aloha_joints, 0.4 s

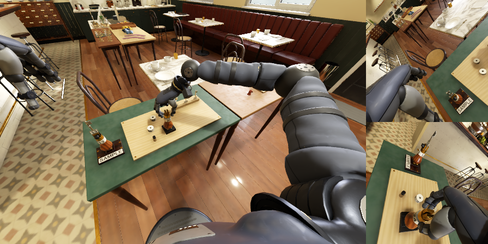R joints 97 40 -97 96 109 -52 -25, 537 -75 943, 0 0 -100, 26 97 0, 30, tips 15 24 124, 24 69 125, 6 69 125, -10 40 64, -21 40 58. L joints 115 54 -73 114 87 -100 59, 468 217 1174, 0 0 -100, -100 0 0, 96, tips 15 12 123, 21 -106 124, 4 -106 125, -13 -107 122, -28 -104 102. Torso joints 626. Base. Camera 126 -24 1336, 64 -20 -74, -30 -95 0
[2.016, 0.951, -1.270, 1.997, 1.520, -1.744, 1.024, 1.00, 0.015, 0.012, 0.123, 0.021, -0.106, 0.124, 0.004, -0.106, 0.125, -0.013, -0.107, 0.122, -0.028, -0.104, 0.102, 1.690, 0.703, -1.700, 1.683, 1.907, -0.907, -0.429, 0.32, 0.015, 0.024, 0.124, 0.024, 0.069, 0.125, 0.006, 0.069, 0.125, -0.010, 0.040, 0.064, -0.021, 0.040, 0.058, 0.626, 0.000, 0.000, 0.000]

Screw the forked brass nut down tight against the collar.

[2.015, 0.953, -1.270, 1.998, 1.520, -1.743, 1.024, 1.00, 0.015, 0.012, 0.123, 0.021, -0.106, 0.124, 0.004, -0.106, 0.125, -0.013, -0.107, 0.122, -0.028, -0.104, 0.102, 1.573, 0.491, -1.542, 1.281, 2.190, -1.439, -1.343, 0.32, 0.015, 0.024, 0.124, 0.024, 0.069, 0.125, 0.006, 0.069, 0.125, -0.010, 0.040, 0.066, -0.021, 0.039, 0.060, 0.627, 0.000, 0.000, 0.000]
